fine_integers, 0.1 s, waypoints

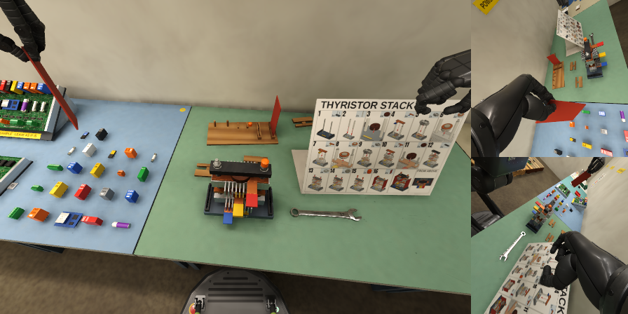R 407 -403 317, 0 0 -100, 0 100 0, 17, tips 17 25 107, 17 69 108, 6 44 75, -10 40 66, -21 39 59. L 433 348 427, 4 0 -100, -44 90 -2, 0, tips 16 -40 124, 20 -53 126, 5 -51 124, -13 -47 122, -27 -49 109. Base. Head 0 48. Camera 104 0 562, 62 0 -79, 0 -100 0
40651,-40268,31707,38,31401,15,1700,1707,2454,10667,1730,6936,10803,603,4373,7455,-972,3992,6575,-2141,3935,5934,43257,34750,42684,-6950,30274,-166,0,1581,-3980,12351,1988,-5262,12590,479,-5091,12412,-1261,-4740,12193,-2732,-4922,10935,0,0,0,-2,8369

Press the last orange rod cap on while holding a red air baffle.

40651,-40268,31707,40,31424,-20,1793,1760,2369,10636,1693,6921,10711,600,4367,7504,-983,4007,6520,-2121,3945,5937,40758,39750,45184,-7574,30287,-17,0,1511,-6380,11252,1947,-3433,11751,487,-4674,12192,-1191,-4338,11947,-2704,-4988,10931,-49,-15,-4,18,8369
